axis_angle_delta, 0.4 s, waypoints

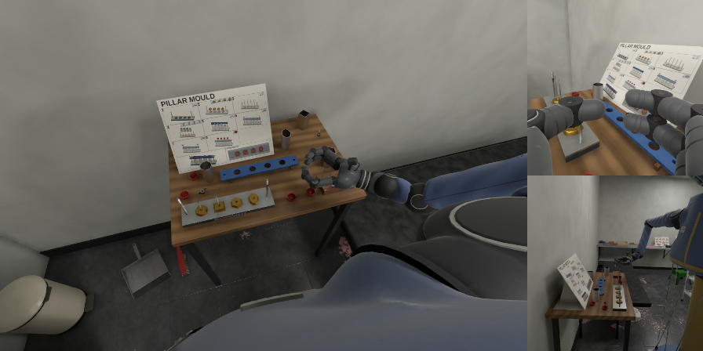R 525 -348 184, 70 72 -3, 72 -70 1, 20, tips 0 -22 158, 15 20 160, -15 20 160. Head -22 53. Camera 121 -38 783, 55 -22 -80, -38 -92 0

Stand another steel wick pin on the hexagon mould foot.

position: -2.3 -15.5 -2.5; rotation: 0.15 -0.15 -0.98 8.6; thumb: 0.0 0.0 0.0; index: 0.0 0.0 0.0; middle: 0.0 0.0 0.0
